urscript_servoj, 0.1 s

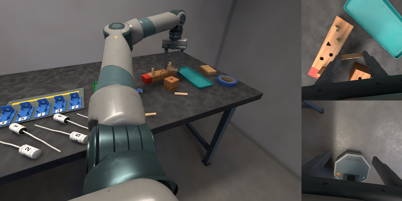R joints 106 6 -79 93 -73 101 -90, 516 79 987, 0 0 -100, 0 -100 0, 128. L joints -16 104 19 67 102 -97 36, 445 787 935, 1 -1 -100, 81 -59 1, 69. Torso joints 531. Camera 81 86 1271, 24 76 -60, 95 -31 0
servoj([1.8523, 0.1035, -1.3797, 1.6152, -1.2763, 1.7692, -1.5733]) # right
rq_move(0) # right
servoj([-0.2872, 1.8177, 0.3320, 1.1652, 1.7860, -1.6885, 0.6234]) # left
rq_move(118) # left
set_torso([0.531])

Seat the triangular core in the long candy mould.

servoj([-0.2042, 1.7643, 0.2984, 1.1109, 1.7019, -1.7309, 0.4949]) # left
rq_move(138) # left
